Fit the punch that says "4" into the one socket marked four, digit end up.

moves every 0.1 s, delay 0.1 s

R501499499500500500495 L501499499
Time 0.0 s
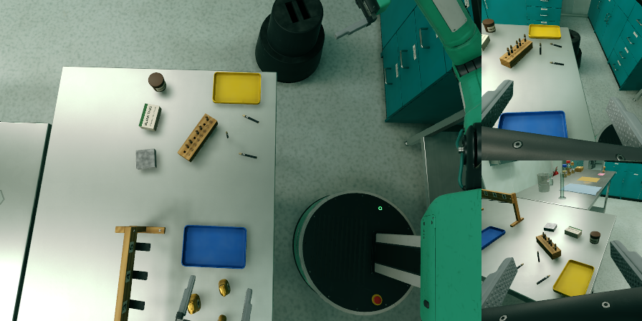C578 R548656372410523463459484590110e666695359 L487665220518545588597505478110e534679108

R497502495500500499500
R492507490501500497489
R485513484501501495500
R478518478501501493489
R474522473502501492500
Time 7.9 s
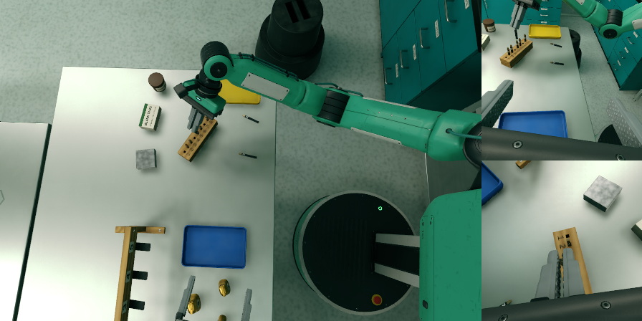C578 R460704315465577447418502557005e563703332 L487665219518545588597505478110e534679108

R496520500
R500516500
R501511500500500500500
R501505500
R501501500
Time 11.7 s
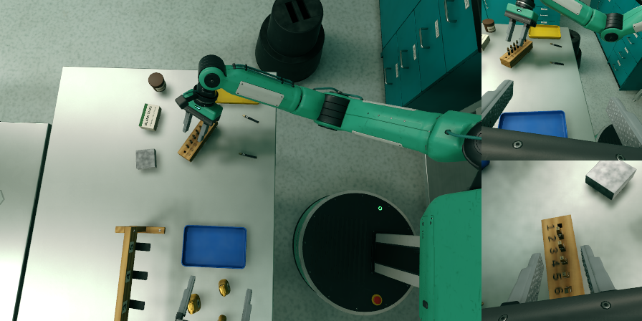C578 R461717316466577447416501555055e566706332 L487665219518545588597505478110e534679108

R511460515
R512458515500500500514
R511462514
R510469512e497485513
R507476509e500484516
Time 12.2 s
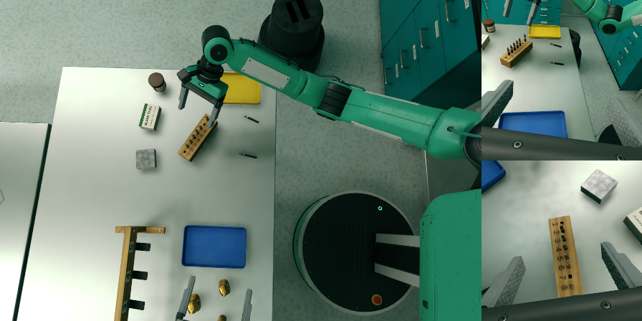C578 R466696324466577447417501555090e565699339 L488665219518545588597505478110e534679108

R505483505e502486515
R503491502e501492509
hold
hold
hold
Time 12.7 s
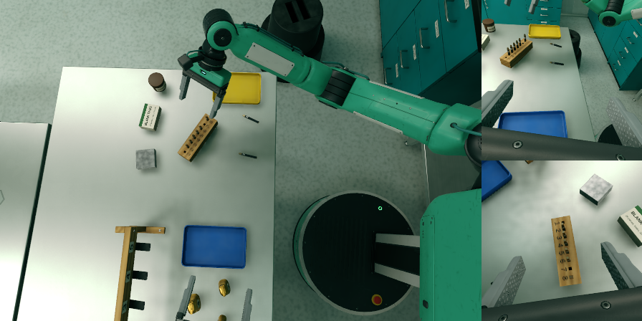C578 R467691327466578447417501555090e566695343 L487665219518545588597505478110e534679108

hold
hold
hold
R501499500
hold
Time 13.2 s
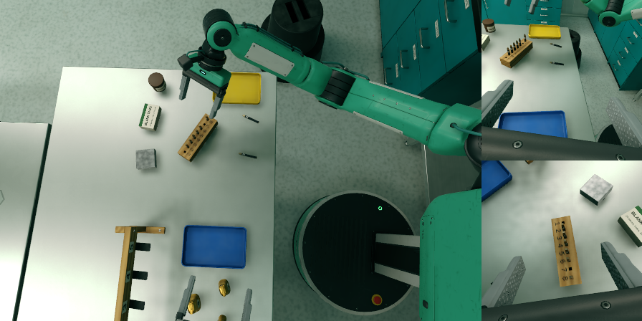C578 R467691327466577447417501555090e566695343 L487665219518545588597505478110e534679108

hold
hold
hold
hold
hold
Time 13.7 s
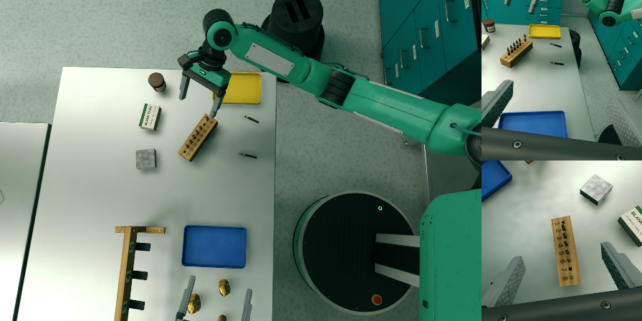C578 R467691327466577447416501555090e566695343 L487665219518545588597505478110e534679108

done
